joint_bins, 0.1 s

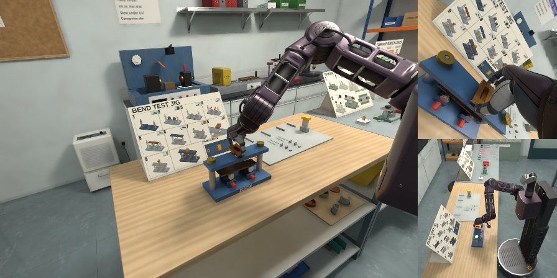R joints 121 -1 -124 102 78 -76 115, 493 41 147, 4 -18 -98, 96 -26 9, 33, tips 13 9 105, 13 69 105, 6 38 52, -9 35 47, -18 35 43. Torso joints 654. Base. Camera 115 511 472, 67 -61 -43, -69 -72 -6

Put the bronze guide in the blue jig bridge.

126 129 131 128 127 125 127 56 128 128 128 128 128 128 128 128 128 128 128 128 128 128 128 128 128 128 128
